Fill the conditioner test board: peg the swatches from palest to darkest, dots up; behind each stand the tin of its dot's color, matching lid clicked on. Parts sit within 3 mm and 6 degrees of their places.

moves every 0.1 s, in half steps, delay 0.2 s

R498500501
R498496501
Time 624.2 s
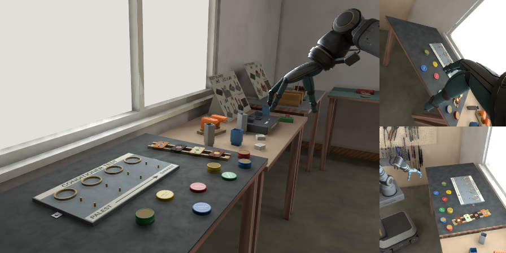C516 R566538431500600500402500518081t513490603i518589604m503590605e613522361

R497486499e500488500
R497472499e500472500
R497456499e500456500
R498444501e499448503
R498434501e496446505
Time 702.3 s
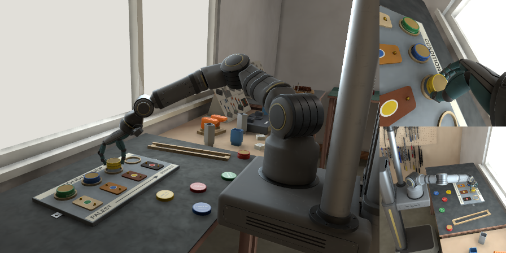C516 R441599487500600500400500499042t513511604i518565605m503565605e539522486

R499516498
R500514500
R501512502
hold
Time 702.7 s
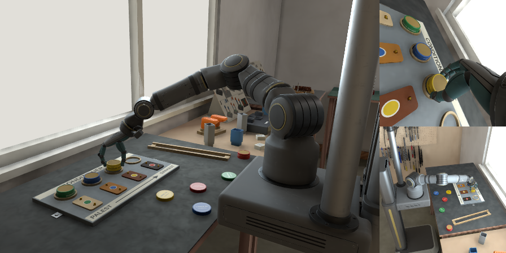C516 R441601486500600500400500499042t513511604i518565605m503565605e539523485

R500504500
hold
hold
hold
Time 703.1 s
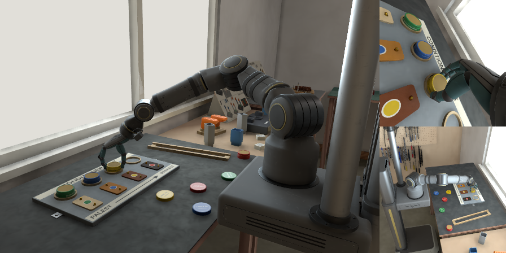C516 R441602487500600500400500499042t513511604i518565605m503565605e539524486

Rt500506500i500496500m500498500
Rt500501500i500500501m500499500
Rt500499500i500501500m500501500
Rt500499500i500502500m500502500
Rt500498500i500502499m500503500
Rt500497500i500503500m500503500
Rt500494500i500507500m500508500
Rt500495500
Rt500497500
hold
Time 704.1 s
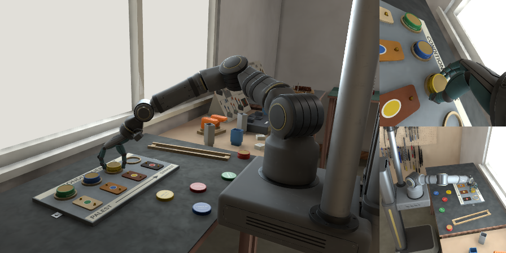C516 R441602487500600500400500499051t513506604i518570606m503570605e539524486

R500494500
R500486500
R511472503500502500500
R529462510500506500500
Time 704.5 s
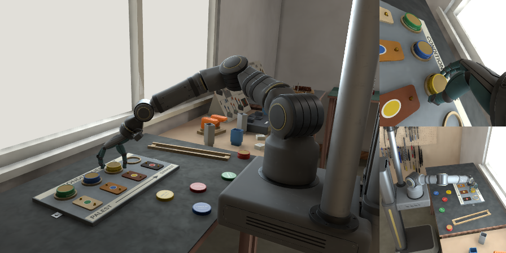C516 R441602486500600500400500499059t512503605i518575606m503575605e539524486

R557460522500512500500
R588468534500518500500
R611480541500522500500
R625492547500524500500
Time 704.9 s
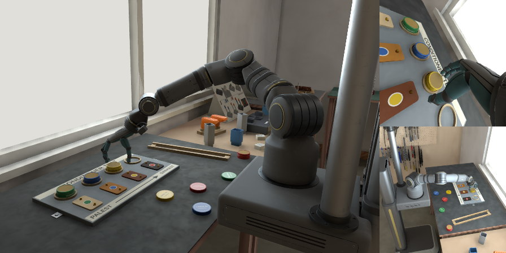C516 R446596488500600500400500503059t513503605i518575606m503575605e542519486

R628498547499524498500
R629500549499524498500
R629500549499524498500
R629500549499526498500
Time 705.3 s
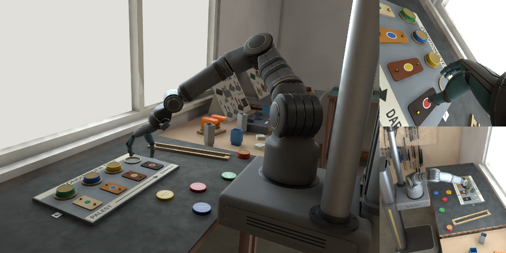C516 R466595496499600500401499516059t513503605i518575606m503575605e556507484

R628500547499526498500
R628500547499526498500
R628500547500524500500
R628500547500524500500
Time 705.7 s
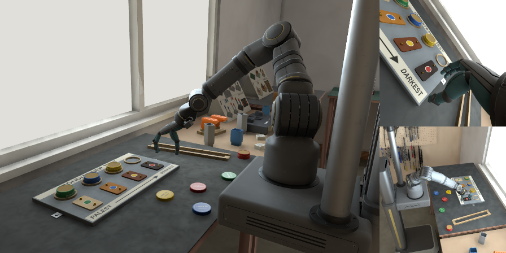C516 R487595504500600500405500530059t513503605i518575606m503575605e569499479

R628500547500524500500
R628500547499526498500
R628500547499526498500
R629500549499526498500
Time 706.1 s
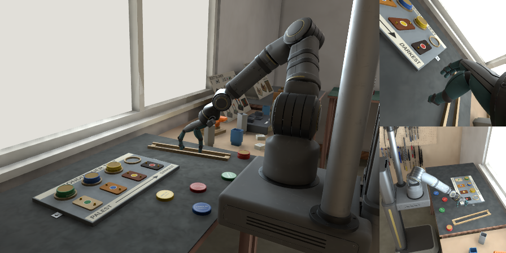C516 R508595512499600500410499543059t513503605i518575606m503575605e583497475

R627500550500526500500
R627500550500526500500
R626500548500524500500
R625502547501524497500
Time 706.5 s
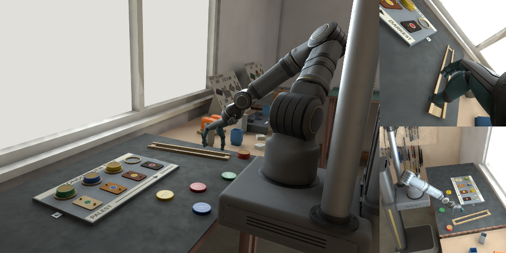C516 R529595520500600500417500556059t513503605i518575606m503575605e599499469

R616506543499522498500
R601512538501520497500
R576516530500516500500
R551520519
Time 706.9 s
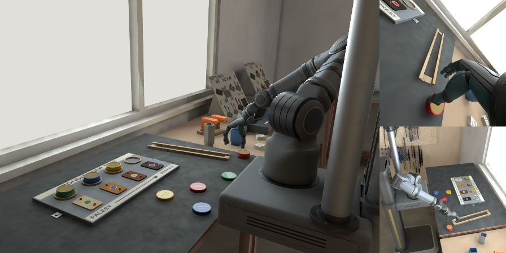C516 R550595527500600500425500566059t513503605i518575606m503575605e612505462

R525518511500506500500
R510512506
hold
hold
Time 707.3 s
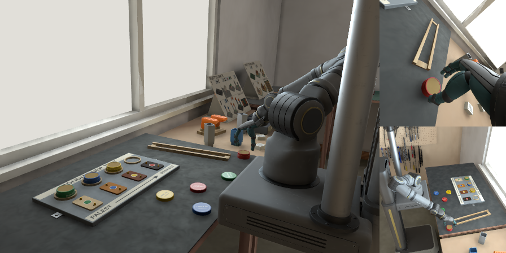C516 R558598530500600500429500571059t513503605i518575606m503575605e616509459

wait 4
R496500500
hold
hold
hold
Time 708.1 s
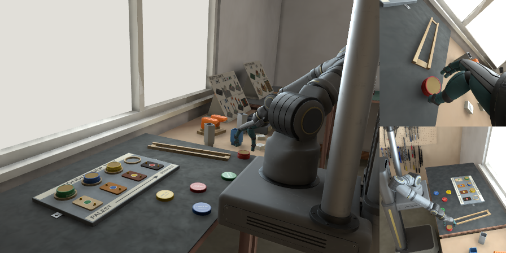C516 R558599530500600500430500571059t513503605i518575606m503575605e616509460

hold
R497506499
R497512499
R497524499
R497532499
R498532501
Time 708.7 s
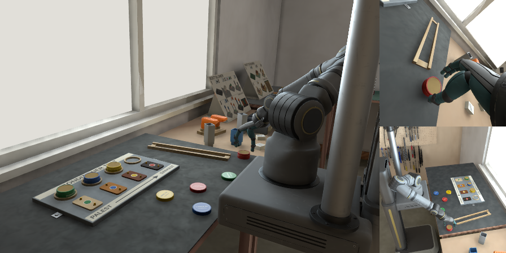C516 R558599530500600500430500571059t513503605i518575606m503575605e615509460

R498526501
R498516501
hold
hold
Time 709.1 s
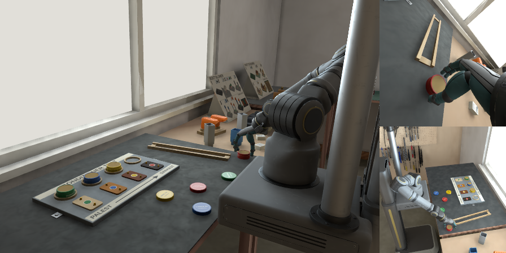C516 R558604530500600500430500571059t513503605i518575606m503575605e614510463

R500500500
hold
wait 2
Rt500503500i500499500m500497500
Rt500505500i500493500m500495500
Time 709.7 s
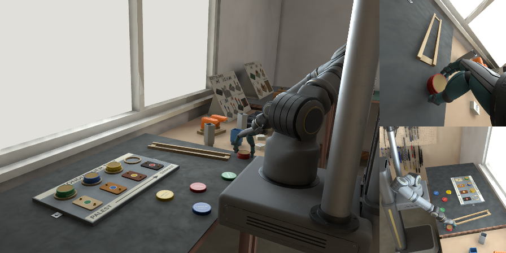C516 R558605530500600500430500571059t513503605i518575606m503575605e614510463

Rt500505500i500491500
Rt500505500i500497500m500495500
Rt500504500i500496500m500495500
Rt500504500m500495500
Rt500501500i500499500m501500500
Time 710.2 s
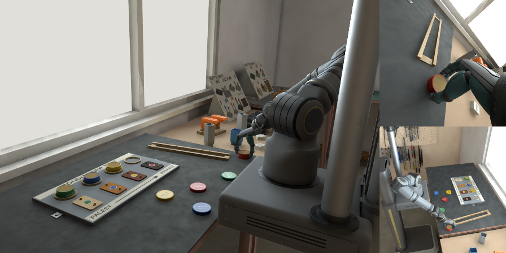C516 R558605530500600500430500571048t513508605i518568606m503570605e614510463

Rt500505500i500497500m501500500
Rt501509499i499495499m500499499
Rt501511499i499493499m500497499
R498498501
R498490501t500511499i500492499m500495500
